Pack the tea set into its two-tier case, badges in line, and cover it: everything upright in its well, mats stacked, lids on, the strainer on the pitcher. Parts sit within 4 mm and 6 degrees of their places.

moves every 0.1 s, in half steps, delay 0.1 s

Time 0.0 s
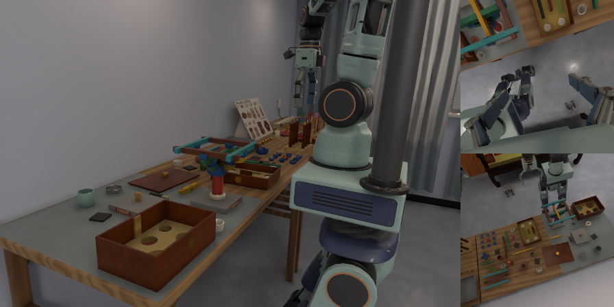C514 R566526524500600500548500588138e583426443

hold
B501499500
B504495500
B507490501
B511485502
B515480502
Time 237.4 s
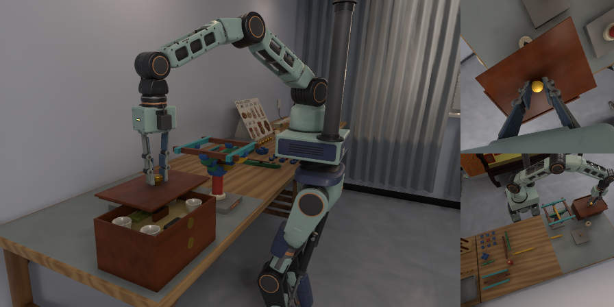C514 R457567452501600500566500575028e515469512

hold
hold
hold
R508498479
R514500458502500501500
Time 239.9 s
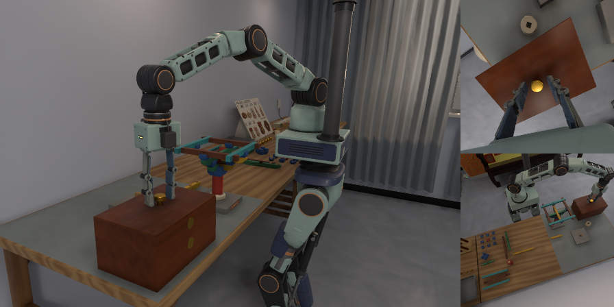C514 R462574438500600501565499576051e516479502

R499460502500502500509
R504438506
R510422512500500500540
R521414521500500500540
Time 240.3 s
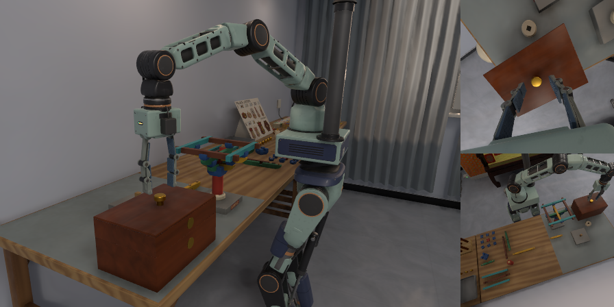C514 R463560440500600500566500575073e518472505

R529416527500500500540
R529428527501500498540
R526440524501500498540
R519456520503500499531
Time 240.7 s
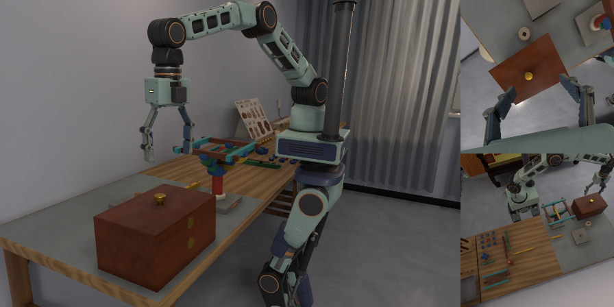C514 R468546445500600500566500575121e524459511

R514470516
R507484508500500500500
R502496501
hold
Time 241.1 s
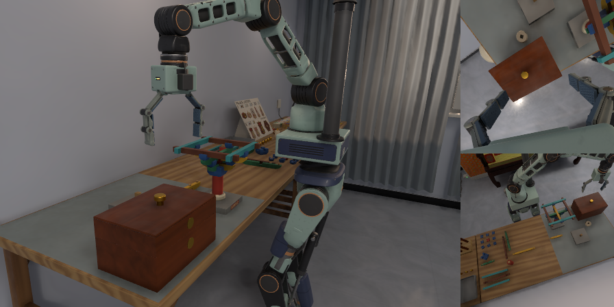C514 R470542447500600500566500575138e526456513

hold
hold
hold
hold
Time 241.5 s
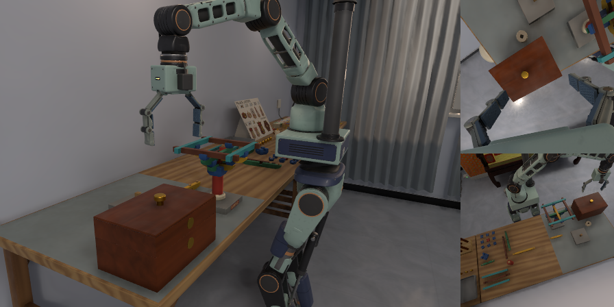C514 R470542447500600501566500575138e526456513

hold
hold
hold
hold
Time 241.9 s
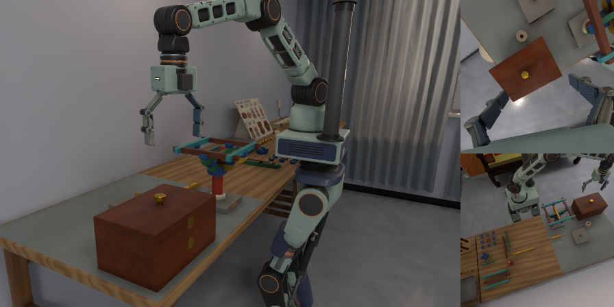C514 R470542447500600501566500575138e526456513

hold
hold
hold
hold
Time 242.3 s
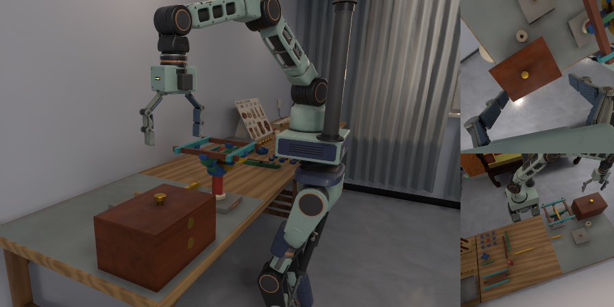C514 R470542447500600501566500575138e526456513

done
